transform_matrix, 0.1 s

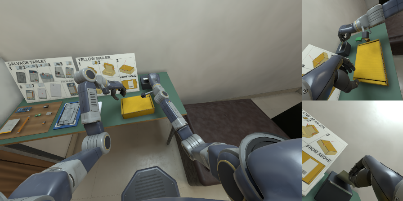R 724 -116 138, 80 6 -60, 60 5 80, 0, tips 15 42 123, 19 52 125, 5 52 125, -12 45 120, -28 49 109. L 577 100 139, 0 0 -100, -57 82 0, 29, tips 15 -25 124, 21 -69 125, 4 -69 125, -13 -70 122, -28 -72 109. Base. Camera 110 -15 616, 64 -12 -76, -18 -98 0
right matrix: -0.078 0.598 0.798 0.724 0.997 0.048 0.061 -0.116 -0.002 0.800 -0.600 0.138; gripper: 0.000; thumb: 0.015 0.042 0.123; index: 0.019 0.052 0.125; middle: 0.005 0.052 0.125; ring: -0.012 0.045 0.120; little: -0.028 0.049 0.109
left matrix: -0.819 -0.573 0.004 0.577 -0.573 0.819 -0.002 0.100 -0.002 -0.004 -1.000 0.139; gripper: 0.029; thumb: 0.015 -0.025 0.124; index: 0.021 -0.069 0.125; middle: 0.004 -0.069 0.125; ring: -0.013 -0.070 0.122; little: -0.028 -0.072 0.109
base: 0.000 0.000 0.000

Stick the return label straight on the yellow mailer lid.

right matrix: -0.077 0.588 0.805 0.702 0.997 0.049 0.060 -0.102 -0.005 0.808 -0.590 0.164; thumb: 0.017 0.059 0.116; index: 0.019 0.040 0.120; middle: 0.005 0.046 0.122
left matrix: -0.819 -0.573 0.003 0.577 -0.573 0.819 -0.002 0.100 -0.001 -0.003 -1.000 0.139; gripper: 0.030; middle: 0.004 -0.070 0.125; ring: -0.012 -0.070 0.121
